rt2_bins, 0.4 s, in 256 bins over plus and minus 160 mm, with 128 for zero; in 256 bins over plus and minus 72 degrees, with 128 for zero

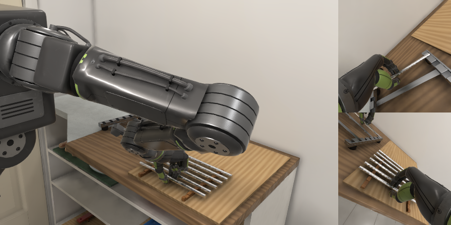R 357 -253 29, 17 0 -99, 99 -1 17, 14, tips 14 33 124, 24 61 125, 7 61 125, -10 40 66, -21 39 59. L 621 23 34, 8 -2 -100, -98 17 -8, 14, tips 15 -32 125, 23 -61 126, 6 -61 125, -10 -40 66, -22 -39 60. Base. Camera -238 -731 524, 72 59 -37, 65 -76 4

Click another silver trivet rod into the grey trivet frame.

0 129 129 128 128 128 128 234 129 131 128 128 125 128 127 127 128 128 128 128 128 128 128 128 128 128 128 128 128 249 128 120 126 127 132 126 128 132 126 128 128 126 129 127 126 128 128 128
